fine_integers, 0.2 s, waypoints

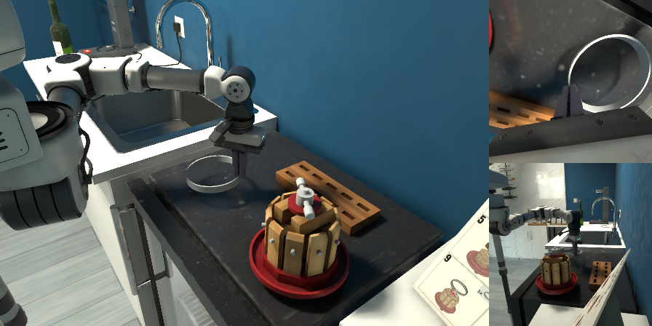R 661 53 68, 0 0 -100, -46 89 0, 3. Base. Camera 174 -510 568, 56 63 -54, 75 -67 0
66074,5253,6833,-7452,30479,-50,269,0,0,0

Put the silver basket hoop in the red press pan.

66031,3641,11933,-8115,30309,-48,0,0,-11,-3
